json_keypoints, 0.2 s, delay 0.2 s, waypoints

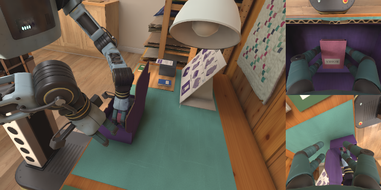R 439 -217 880, 14 35 -93, -94 35 0, 45, tips 18 -31 131, 19 31 131, -19 31 131, -19 -31 131. L 429 5 722, 0 0 -100, 3 100 0, 53, tips 18 34 131, 19 -35 131, -19 -35 131, -19 34 131. Base. Camera 601 -494 1246, -14 79 -59, 97 22 7
{"right": {"points": [422.7, -258.9, 990.7, 469.7, -228.1, 879.7, 408.7, -205.2, 879.4], "thumb": [18.3, -30.8, 131.2], "index": [18.6, 30.6, 131.0], "middle": [-18.6, 31.0, 131.3], "ring": [-18.6, -30.9, 130.9]}, "left": {"points": [428.8, 4.4, 842.4, 430.1, 41.1, 722.4, 428.1, -32.0, 722.4], "thumb": [18.5, 34.2, 130.6], "index": [18.6, -35.2, 131.0], "middle": [-18.6, -35.0, 131.1], "ring": [-18.6, 34.4, 130.9]}, "base": [0.0, 0.0, 0.000]}

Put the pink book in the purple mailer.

{"right": {"points": [422.3, -258.3, 991.0, 469.3, -227.5, 880.0, 408.1, -204.5, 879.7], "thumb": [18.3, -30.9, 131.2], "index": [18.6, 31.1, 131.0], "middle": [-18.6, 31.2, 130.9], "ring": [-18.6, -31.7, 131.3]}, "left": {"points": [428.1, 5.2, 841.6, 429.8, 50.3, 721.7, 427.4, -39.5, 721.5], "thumb": [18.5, 44.7, 130.7], "index": [18.6, -45.4, 130.9], "middle": [-18.6, -45.4, 131.0], "ring": [-18.6, 43.9, 130.9]}, "base": [-0.4, 0.0, 0.000]}
